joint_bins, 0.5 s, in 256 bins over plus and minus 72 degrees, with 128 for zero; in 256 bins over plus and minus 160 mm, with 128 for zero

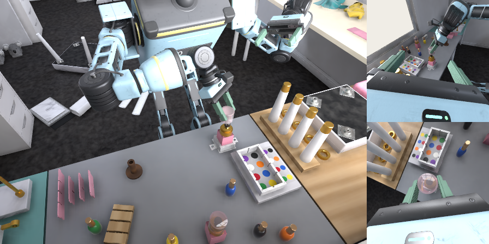R joints 122 23 -83 118 -118 80 64, 498 14 176, 49 31 -82, 53 -85 -1, 45. L joints 48 48 29 144 -76 76 -22, 376 236 325, 51 -82 -27, -84 -42 -34, 110. Torso joints 334. Base. Camera 951 -308 737, -62 22 -75, 35 94 -2

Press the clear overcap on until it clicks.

122 127 124 126 120 124 128 82 128 128 128 128 128 128 128 255 128 128 128 128
